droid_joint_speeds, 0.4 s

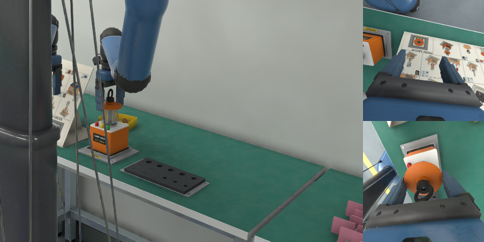R joints -50 20 82 0 -102 146, 391 150 177, 0 1 -100, 99 -11 0, 82. L joints 33 -8 120 0 -112 -35, 328 379 196, 0 0 -100, 3 100 0, 80. Torso joints 832. Base. Camera -966 -957 765, 80 49 -34, 54 -84 7

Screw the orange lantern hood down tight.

[0.00, 0.00, -0.01, 0.00, -0.01, 0.80, 0.00, 0.00, 0.00, 0.00, 0.00, 0.00, 0.00, 0.15, 0.000, 0.000, 0.000, 0.000]
